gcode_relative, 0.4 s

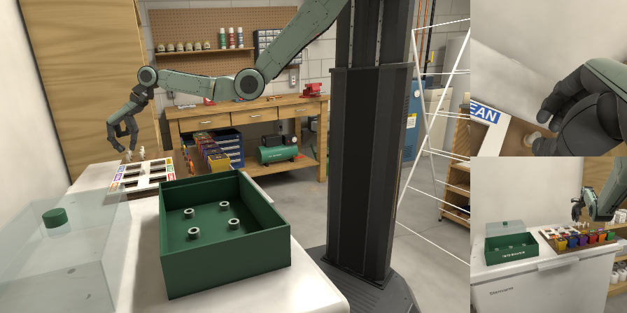R 591 -551 78, 0 0 -100, 77 -63 0, 18, tips 20 38 149, 30 75 150, 8 75 150, -14 48 79. Base. Camera 915 393 297, -63 -71 -30, -73 68 -8

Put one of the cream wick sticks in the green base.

G91 G1 X1.4 Y0.5 Z-4.4 A0.0 B0.0 C0.0 S17.6
